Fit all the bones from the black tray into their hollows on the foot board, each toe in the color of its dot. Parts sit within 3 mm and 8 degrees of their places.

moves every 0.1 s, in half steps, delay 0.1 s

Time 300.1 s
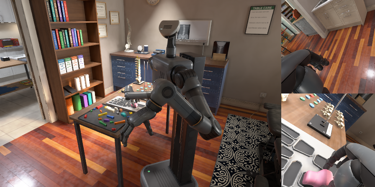C523 R487695639501600504565496576019t516522623i526570625m506545563r486542557e555642593 L498609394501600500595499531096t517513622i529394623m506393625r482393621e583620423

hold
R498500499497504501500
R498500499497512501500
R498500499497518501500
R496502498496518503500
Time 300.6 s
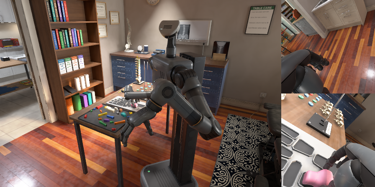C523 R486695639501600502570498572019t516522623i526570625m506545563r486542557e553643592 L498609394501600500595499531096t517513622i529394623m506393625r482393621e583620423

R496504498497514501500
R498508499
R500510500500502500500
R500510500
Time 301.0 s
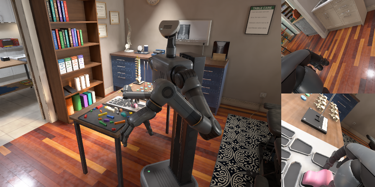C523 R486696639501600501575499566019t516522623i526570625m506545563r486542557e550644590 L498609394501600500595499531096t517513622i529394623m506393625r482393621e583620423

R500508500
hold
hold
Rt502510498i499490498
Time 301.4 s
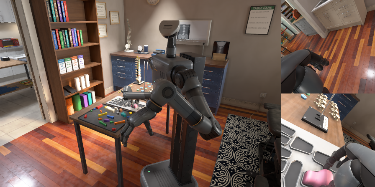C523 R486697639500600501576499566019t516522623i526570625m506545563r486542557e550644590 L498609394501600500595499531096t517513622i529394623m506393625r482393621e583620423

Rt499500500i500499500
Rt500499500i500501500
Rt500498500i500501500
Rt500498500i500502500
R500498500t500498500i500502500
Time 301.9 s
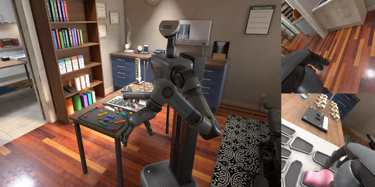C523 R486698639500600501576499566023t516519623i526572625m506545563r486542557e550644590 L498609394501600500595499531096t517513622i529394623m506393625r482393621e583620423

R500492500t501492500i501509500m500499504r500499504
R499484497500498500500t501487500i501513500m500500506r500498506
R494474490500490500500t500486500i501513500m500500506r500498507
R486470482500480500500t500491500m500500506r500499505
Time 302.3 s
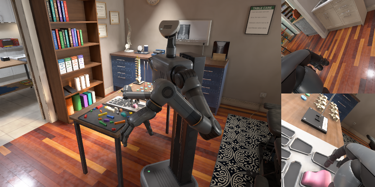C523 R485694638500600501573499568040t517508624i527585625m506544569r487540562e551644590 L498609394501600500595499531096t517513622i529394623m506393625r482393621e583620423

R479472470500468500500m500500505r500500504e522490513
R473478455500456500500m500499504
R465488445500444500500i500501500m500500503r500500502
R457494437502436501500e526482542
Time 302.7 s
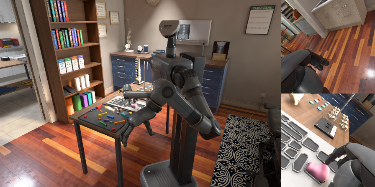C523 R479690629500600501548499588046t516503624i527588625m506544574r487540566e556642593 L498609394501600500595499531096t517513622i529394623m506393625r482393621e583620423

R455498433502432501500e520474577
R457502434500432500500e510474574
R458504435498432499500e502480555
R457504434500432500500e496486545
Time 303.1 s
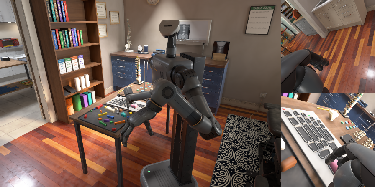C523 R470690614500600502499498600046t516503624i527589625m506544575r487540567e558637607 L498609394501600500595499531096t517513622i529394623m506393625r482393621e583620423

R459510438500438500500e489488541
R464516447500446500500
R474524463500460500500
R484530479500476500500
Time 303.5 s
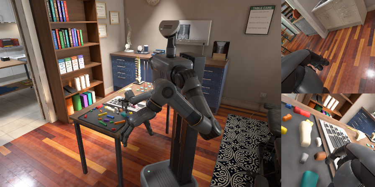C523 R463693603499600503460497592046t517503624i527589625m506544575r487540567e555635614 L498609394501600500595499531096t517513622i529394623m506393625r482393621e583620423

R491520491497490501500
hold
R500500500
hold
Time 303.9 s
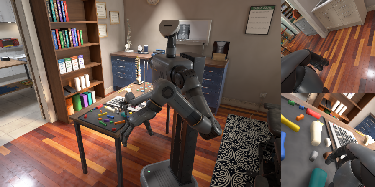C523 R462696602499600502456498590046t517503624i527589625m506544575r487540567e555635615 L498609394501600500595499531096t517513622i529394623m506393625r482393621e583620423

R500502500t500502500i500498500
R497514501t500504500i499496500
R497524501500498500500
R499526502t500504500i499496500
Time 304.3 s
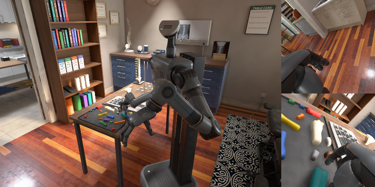C523 R461698602499600502456498590042t517506624i527585625m506544575r487540567e554635614 L498609394501600500595499531096t517513622i529394623m506393625r482393621e583620423

R500522500t500503500i499496500
R500512500t500503500i499496500
R500504500t500503500i499495500
Rt500503500i499495500
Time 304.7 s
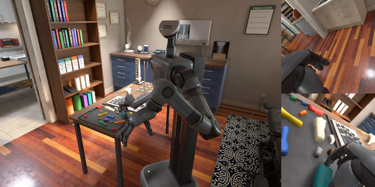C523 R461701602499600502455498589036t517510624i527580625m506544575r487540567e554636614 L498609394501600500595499531096t517513622i529394623m506393625r482393621e583620423

Rt500503500i499495500
Rt500503500i500498500
Ri500496499
Rt501508499i499490498m500500497r500500498
R500498500t501514499i499485497r500500497
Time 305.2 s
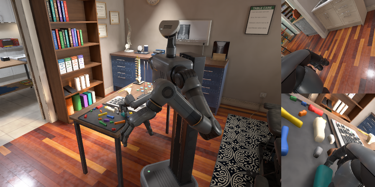C523 R461702602499600502455498589033t516511624i526577625m506544575r487540567e554636614 L498609394501600500595499531096t517513622i529394623m506393625r482393621e583620423

R500492500t501515499m500500497
R501482503t502517498i499484497m500500497r500500497
R504470511500498500500m500500497r500500497e507488517
R508460524500496500500m500500497r500500497
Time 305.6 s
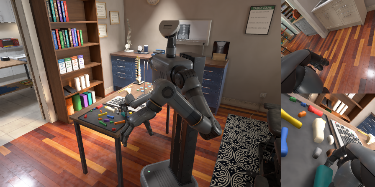C523 R462699602499600502455498589031t516512623i526576625m506544571r487540563e555635615 L498609394501600500595499531096t517513622i529394623m506393625r482393621e583620423

R516460550500492500500m500500497r500500497
R524466574500488500500
R531474595500484500500i499483497m500500497r500501497
R536482609500480500500e553414555
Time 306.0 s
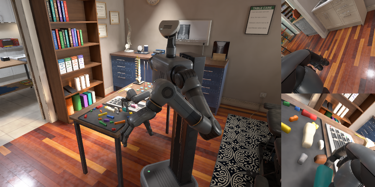C523 R465691614499600501449498586031t516513623i526576625m506544567r487540560e564624624 L498609394501600500595499531096t517513622i529394623m506393625r482393621e583620423

R537490616502480501500m500500497r500501498e550408553
R537496616502480501500e541414540
R538500619500480500500e534420530
R535502615500480500500m500501499r500501499e524430523
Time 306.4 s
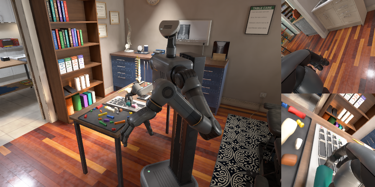C523 R474689640499600502436498577031t516512623i526576625m506544564r487542557e573605634 L498609394501600500595499531096t517513622i529394623m506393625r482393621e583620423

R534510608502482501500e513444520
R530516593501484503500
R523526567499488502500
R514530540500494500500
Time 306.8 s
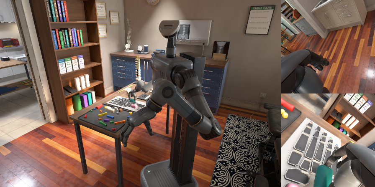C523 R481692661498600501427498568032t516512623i526576625m506545563r486542556e574596637 L498609394501600500595499531096t517513622i529394623m506393625r482393621e583620423

R505520518
hold
hold
hold
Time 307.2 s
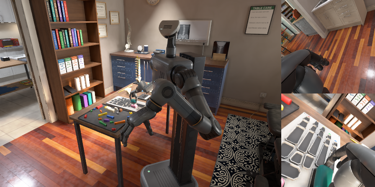C523 R482696665498600501426498567032t516512623i526576625m506545563r486542556e574598637 L498609394501600500595499531096t517513622i529394623m506393625r482393621e583620423

R498508499
R496516498499502497500t504517498
R498520499
R499516497
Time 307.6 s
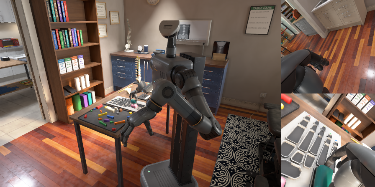C523 R481698665499600501426499567032t516512623i526576625m506545563r486542556e573600637 L498609394501600500595499531096t517513622i529394623m506393625r482393621e583620423

R501510498
R500502500
hold
hold
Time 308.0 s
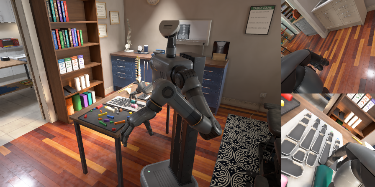C523 R481700665499600501426499567032t517513623i526576625m506545563r486542556e572601636 L498609394501600500595499531096t517513622i529394623m506393625r482393621e583620423

Rt502512499i499487498
Rt501504500i500496500
Rt500499500i500501500
Rt500498500i500501500
Rt500497500i500502500
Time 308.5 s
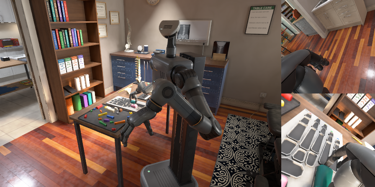C523 R481700665499600501426499567033t516512623i526579625m506545563r486542556e573601636 L498609394501600500595499531096t517513622i529394623m506393625r482393621e583620423

R500500500t500496500i500502500
R500494500t500493500i500506500m500499502r500499502
R499484497m500499505r500499505
R490474493t500497500m500500506r500499505
R477472484t500501500i500501500m500500506r500499506
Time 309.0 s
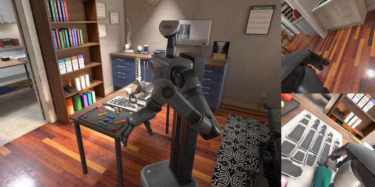C523 R481697664499600501426499567041t516506623i527584625m506544567r487541560e573599637 L498609394501600500595499531096t517513622i529394623m506393625r482393621e583620423

R458480468500498500500m500500506r500499505e479498516
R436490453m500499505r500499504e463516517
R418496440502496501500e447534517
R408500433t500501500r500500501e437544514
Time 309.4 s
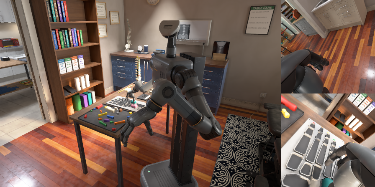C523 R470694656499600501425498567040t516508623i527584625m506544574r487540565e565602640 L498609394501600500595499531096t517513622i529394623m506393625r482393621e583620423

R406500429499496502500r500500501e431550509
R407500430499496502500e429550503
R414500435e429546499
R424500442500498500500e432542493
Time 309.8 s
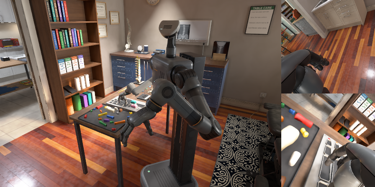C523 R450694641498600501424497564039t517508623i527584625m506543574r487540567e550613641 L498609394501600500595499531096t517513622i529394623m506393625r482393621e583620423

R442506456500498500500e447534490
R460512469e465526490
R481510484499498502500e483514494
hold
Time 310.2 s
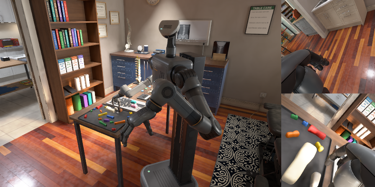C523 R438696633498600501423497564039t517508623i527584625m506543574r487540567e541619639 L498609394501600500595499531096t517513622i529394623m506393625r482393621e583620423

hold
hold
hold
hold
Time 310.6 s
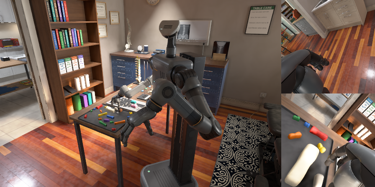C523 R439696633497600501422497563039t517508623i527584625m506543574r487540567e541619639 L498609394501600500595499531096t517513622i529394623m506393625r482393621e583620423

R500514500t500504500i499496500
R500526500
R500528500t500504500i499496500
R500522500t500503500i499495500
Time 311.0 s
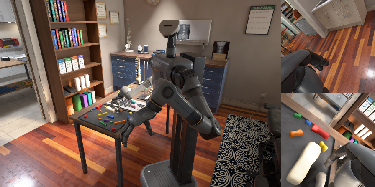C523 R439700633497600501423497563034t517512623i527581625m506543574r487540567e541621638 L498609394501600500595499531096t517513622i529394623m506393625r482393621e583620423

R500512500t500503500i499495500
R500504500t500503500i499495500
Rt500503500i499494500
Rt500504500i499494500
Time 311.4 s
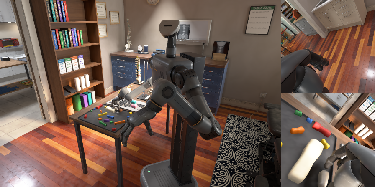C523 R438702633497600501422497563027t517515623i526574625m506543574r487540567e541621637 L498609394501600500595499531096t517513622i529394623m506393625r482393621e583620423

Rt500504500i499494500
Rt500504500i499494499
Rt500504500i499494499
Rt500504500i499494500
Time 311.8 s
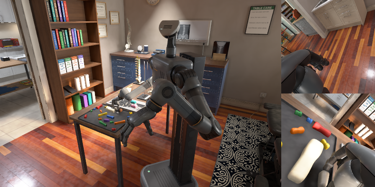C523 R438702633497600501422497563019t517519623i525567625m506543574r487540567e541621637 L498609394501600500595499531096t517513622i529394623m506393625r482393621e583620423

Rt500504500
Ri500497499
Rt501509498i499493497m500500497r500500497
Rt501513498i499489496
